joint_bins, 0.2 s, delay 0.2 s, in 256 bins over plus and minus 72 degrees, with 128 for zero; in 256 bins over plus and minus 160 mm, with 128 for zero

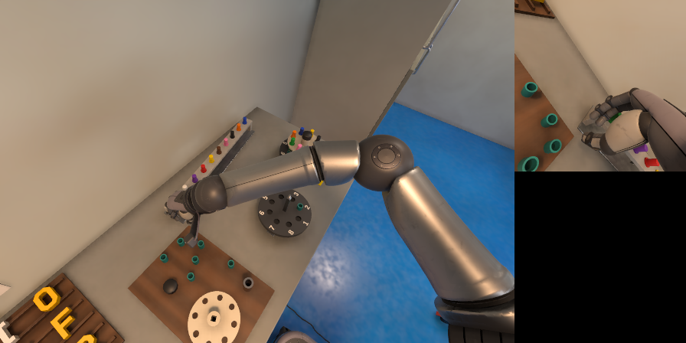R joints 110 32 51 83 -100 -37 52, 628 -105 74, 0 0 -100, 99 16 0, 18, tips 13 24 105, 20 55 105, 6 55 105, -9 34 55. Torso joints 770. Base. Camera 354 31 630, 30 -54 -79, -82 -57 8

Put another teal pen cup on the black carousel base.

128 128 128 129 127 128 129 57 128 128 128 128 128 128 128 128 128 128 128 128 128 128 128 128
